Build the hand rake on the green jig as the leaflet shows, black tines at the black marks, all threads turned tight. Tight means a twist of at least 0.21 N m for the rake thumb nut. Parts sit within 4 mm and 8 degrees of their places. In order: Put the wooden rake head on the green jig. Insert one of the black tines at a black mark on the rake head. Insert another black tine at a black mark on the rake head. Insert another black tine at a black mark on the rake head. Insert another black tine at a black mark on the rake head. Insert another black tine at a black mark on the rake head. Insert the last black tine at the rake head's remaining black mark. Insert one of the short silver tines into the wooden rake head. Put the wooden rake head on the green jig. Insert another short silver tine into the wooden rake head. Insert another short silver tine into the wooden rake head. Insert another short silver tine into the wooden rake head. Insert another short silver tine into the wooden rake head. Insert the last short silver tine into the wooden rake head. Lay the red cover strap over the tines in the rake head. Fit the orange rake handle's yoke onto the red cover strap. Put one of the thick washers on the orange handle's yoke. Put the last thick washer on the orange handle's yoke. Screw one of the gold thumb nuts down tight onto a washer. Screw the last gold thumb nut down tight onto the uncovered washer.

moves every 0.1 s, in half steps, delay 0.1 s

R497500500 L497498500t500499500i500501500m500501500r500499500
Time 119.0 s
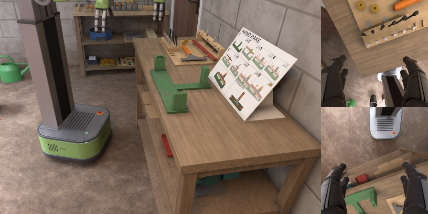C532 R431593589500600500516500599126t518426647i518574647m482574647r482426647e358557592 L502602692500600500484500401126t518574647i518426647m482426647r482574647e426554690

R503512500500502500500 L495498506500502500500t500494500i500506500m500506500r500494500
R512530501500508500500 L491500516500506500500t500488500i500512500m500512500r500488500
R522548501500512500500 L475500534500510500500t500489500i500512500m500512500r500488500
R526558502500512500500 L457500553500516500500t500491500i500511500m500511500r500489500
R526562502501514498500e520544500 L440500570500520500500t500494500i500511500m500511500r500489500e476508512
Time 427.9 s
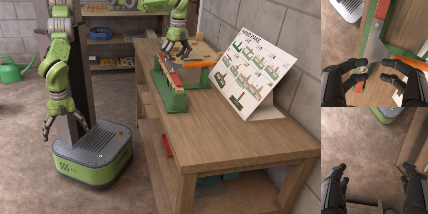C532 R417652442500600500590500543126t518426647i518574647m482574647r482426647e400578516 L522608524500600499587500550027t518522631i518479630m482478630r482521630e473554581

L511500614502472501500
L513500615502470501500
L513500615502470501500
L512500617502472501500
L512500617500472500500
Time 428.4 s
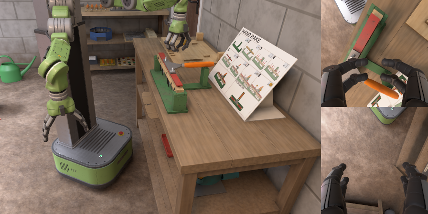C532 R417652442500600500590500543126t518426647i518574647m482574647r482426647e400578516 L525608552500600499571500570027t518522631i518479630m482478630r482521630e467560600

L512500617500472500500
L513502615502470501500
L513504615502470501500
L513508615502472501500
L511512614501472498500
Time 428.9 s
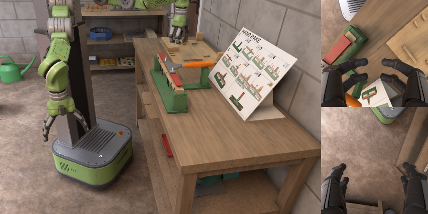C532 R417652442500600500590500543126t518426647i518574647m482574647r482426647e400578516 L529608582500600499551501586027t518522631i518479630m482478630r482521630e461562615

L511516614501472498500
L509518613502472501500
L511520611502472501500
L513522611501470498500
L512522613501470498500
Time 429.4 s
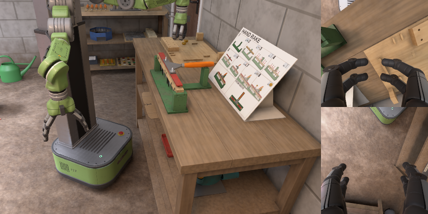C532 R417652442500600500590500543126t518426647i518574647m482574647r482426647e400578516 L532613611500600499528501596027t518522631i518479630m482478630r482521630e457565624

L511522611503472500500
L511522611503472500500
L511522611501472498500
L511522611500472500500
L512520610502472501500
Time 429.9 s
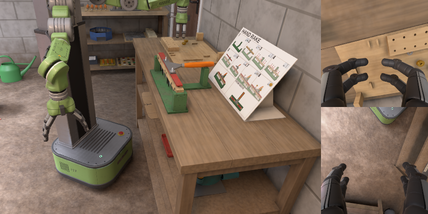C532 R417652442500600500590500543126t518426647i518574647m482574647r482426647e400578516 L535619640500600499502501600027t518522631i518479630m482478630r482521630e458568632

L512520610503472500500
L510520609501472498500
L509522603501474498500
L510524591501476498500
L507536569503482500500
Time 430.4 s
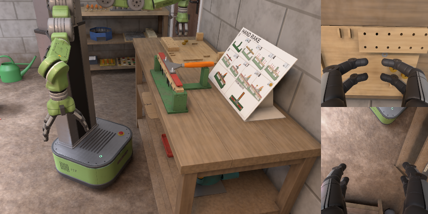C532 R417652442500600500590500543126t518426647i518574647m482574647r482426647e400578516 L538625667500600499478501597027t518522631i518479630m482478630r482521630e465569641

L504548545503490500500
L502552521
L501546506
L498536499
L498522499
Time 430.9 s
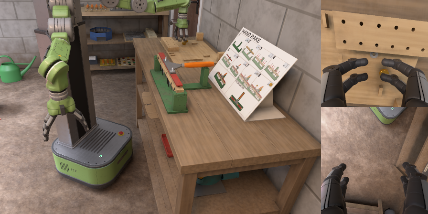C532 R417652442500600500590500543126t518426647i518574647m482574647r482426647e400578516 L539637676500600500471500596027t518522631i518479630m482478630r482521630e468573645

L500510500
hold
hold
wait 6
L497510500
L497522498
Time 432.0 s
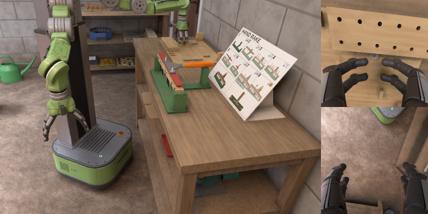C532 R417652442500600500590500543126t518426647i518574647m482574647r482426647e400578516 L539639676500600500472500596027t518522631i518479630m482478630r482521630e468574645

L497528498
L498526499
L498520499
L497514500t500497499i500503500m500502500r500498500
L497508500t500495499i500505500m500505500r500495500
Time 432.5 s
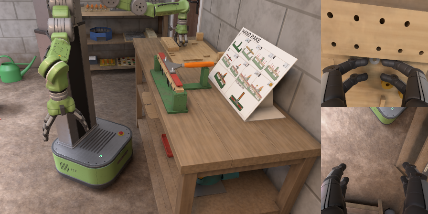C532 R417652442500600500590500543126t518426647i518574647m482574647r482426647e400578516 L539645675500600500471500596027t518522631i518479630m482478630r482521630e468576645

L499504502t500495500
Li500505500m500505500r500495500
Lt500500501i500502500m500505500r500495500
Lt500502500i500500499m500505500r500495500
Li500500499m500505500r500495500
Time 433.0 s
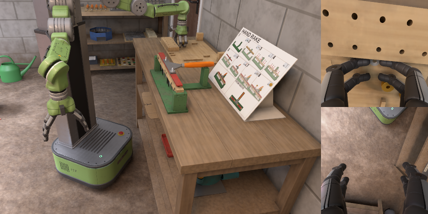C532 R417652442500600500590500543126t518426647i518574647m482574647r482426647e400578516 L539646675500600500471500596018t518517631i518483631m482484630r482515630e468577645

Lt500502500m500505500r500495500
Lm500505500r500495500
Lm500505500r500495500
Lm500505500r500495500
Lt500497500m500501500r500499500
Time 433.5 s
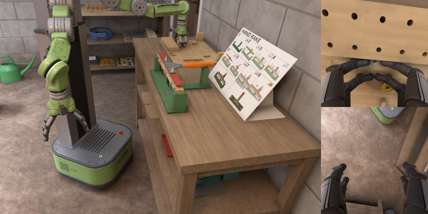C532 R417652442500600500590500543126t518426647i518574647m482574647r482426647e400578516 L539647675500600500471500596020t518519631i518483630m482492630r482508631e468577645

Lt500495499i500504499m500503498r500497498
Lt500494498i500506498m500505497r500495497
Lt500495498
L498498499i500507497
L498490499
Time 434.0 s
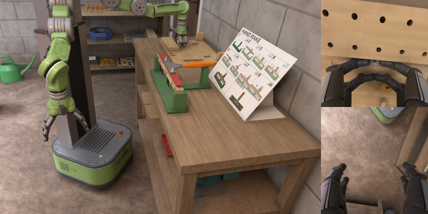C532 R417652442500600500590500543126t518426647i518574647m482574647r482426647e400578516 L539647675500600500472500596018t518517631i518483630m482494630r482506630e468577645

L497478500
L499458502
L497442500
L498426496
L497422488
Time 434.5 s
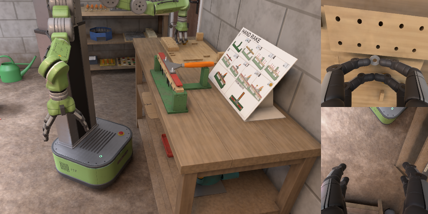C532 R417652442500600500590500543126t518426647i518574647m482574647r482426647e400578516 L539639675501600500472500596016t518516631i518484630m482494630r482506630e468574645

L493434468500506500500
L488452445499514502500
L485468418499522502500
L482474398499526502500e471502462
Re500500500 L479478389499530502500e471512462
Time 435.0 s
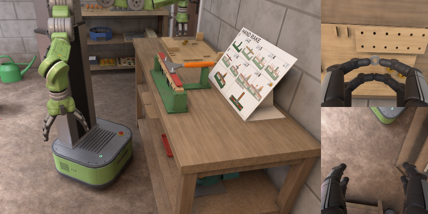C532 R417652442500600500590500543126t518426647i518574647m482574647r482426647e400578516 L537624664500600500480500598016t518516631i518484630m482494630r482506630e464569640

Re500498500 L481476387499530502500e473516466
Re500496500 L481476387497530500500e478510469
L481478387497530500500
L481478387499530502500
L481478387499530502500
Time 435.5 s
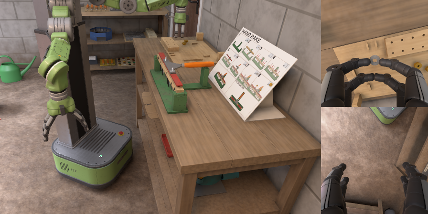C532 R417652442500600500590500543126t518426647i518574647m482574647r482426647e400578516 L532618635501600500506500600016t518516631i518484630m482494630r482506630e457571631

L481478387497530500500
L481478387497530500500
L481478387499530502500
L481478387499530502500
L481480387497530500500
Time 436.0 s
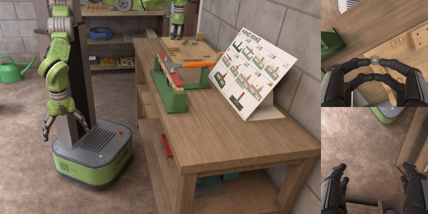C532 R417652442500600500590500543126t518426647i518574647m482574647r482426647e400578516 L528612606500600501532499595016t518516631i518484630m482494630r482506630e455568624

L479482389497528500500
L478486388497530500500
L481488387497530500500
L481492387498530499500
L481496387498528499500
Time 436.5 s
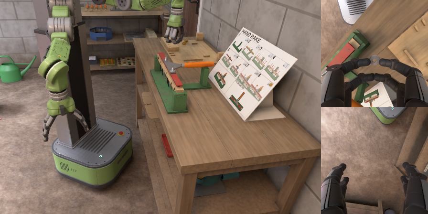C532 R417652442500600500590500543126t518426647i518574647m482574647r482426647e400578516 L523608576500600500556500583016t518516631i518484630m482494630r482506630e458564615

L479498389497528500500
L479498389497530500500
L480498394497528500500
L483500404498526499500
L488504427498518499500
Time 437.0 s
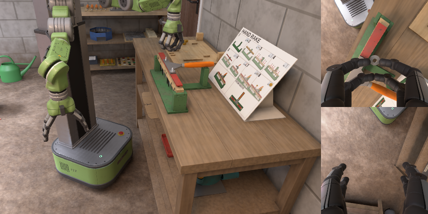C532 R417652442500600500590500543126t518426647i518574647m482574647r482426647e400578516 L517608547500600500576500565016t518516631i518484630m482494630r482506630e464561600

L492510453498512499500
L495516479
L498516496
L499510504
hold
